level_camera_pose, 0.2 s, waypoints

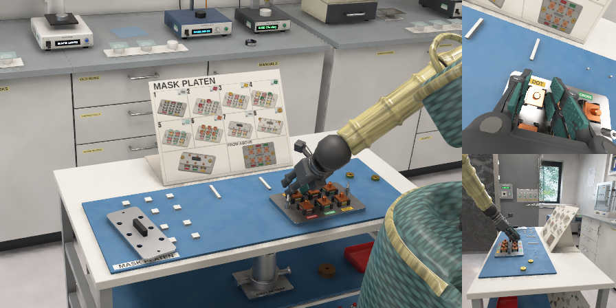R 228 899 1566, -28 76 58, 90 0 43, 35. Camera 963, 3 46 89, 100 -6 0
R557725642472576558590500543035

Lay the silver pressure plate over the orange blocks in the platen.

R556719641472576558590500543035
